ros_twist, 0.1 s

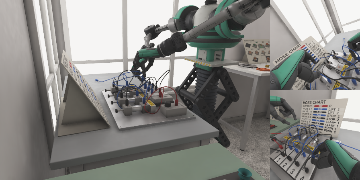R 406 -26 94, -12 61 -78, 98 19 0, 1, tips 15 36 125, 16 60 126, 7 45 63, -10 43 56, -22 42 51. L 482 149 189, 26 -35 -90, -78 47 -41, 14, tips 15 -26 124, 15 -68 125, 7 -43 74, -10 -40 66, -22 -39 60. Base. Camera 752 954 365, -28 -91 -31, -96 29 0

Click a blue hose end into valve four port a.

right_twist: {linear: {x: 0.003, y: 0.015, z: -0.003}, angular: {x: 0.00, y: 0.00, z: 0.00}}
right_gripper: {position: 0.000}
right_thumb: {thumb_x: 0.000, thumb_y: 0.000, thumb_z: 0.000}
right_index: {index_x: 0.000, index_y: 0.000, index_z: 0.000}
right_middle: {middle_x: 0.000, middle_y: 0.000, middle_z: 0.000}
right_ring: {ring_x: 0.000, ring_y: 0.000, ring_z: 0.000}
right_little: {little_x: 0.000, little_y: 0.000, little_z: 0.000}
left_twist: {linear: {x: 0.000, y: 0.000, z: 0.000}, angular: {x: 0.00, y: 0.00, z: 0.00}}
left_gripper: {position: 0.014}
left_thumb: {thumb_x: 0.000, thumb_y: 0.000, thumb_z: 0.000}
left_index: {index_x: 0.000, index_y: 0.000, index_z: 0.000}
left_middle: {middle_x: 0.000, middle_y: 0.000, middle_z: 0.000}
left_ring: {ring_x: 0.000, ring_y: 0.000, ring_z: 0.000}
left_little: {little_x: 0.000, little_y: 0.000, little_z: 0.000}
cmd_vel: {linear: {x: 0.000, y: 0.000}, angular: {z: 0.00}}
